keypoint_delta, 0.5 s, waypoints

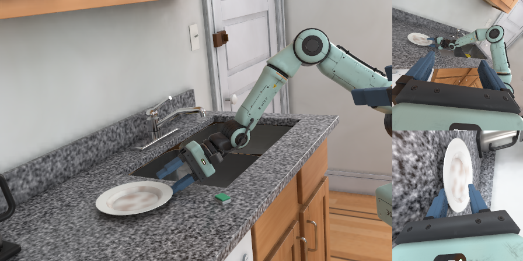R -127 463 1100, -86 41 -30, -38 -91 -13, 46. L 305 190 801, -56 16 81, 78 -22 58, 94. Camera 702, -3 29 96, 99 11 0

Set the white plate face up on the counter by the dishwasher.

R533498511502504501500505500
